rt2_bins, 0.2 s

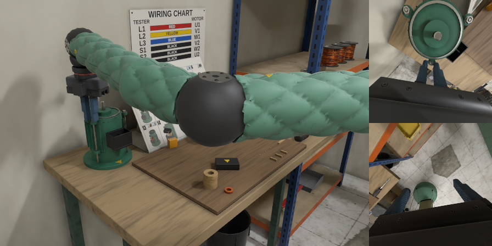R 686 -276 1133, 0 0 -100, 0 -100 0, 110. L 571 983 974, 0 0 -100, -60 -80 0, 15. Base. Camera -301 958 1296, 89 -27 -38, -29 -96 0

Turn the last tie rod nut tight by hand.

0 128 128 128 128 128 128 0 127 126 128 128 128 209 219 128 128 128
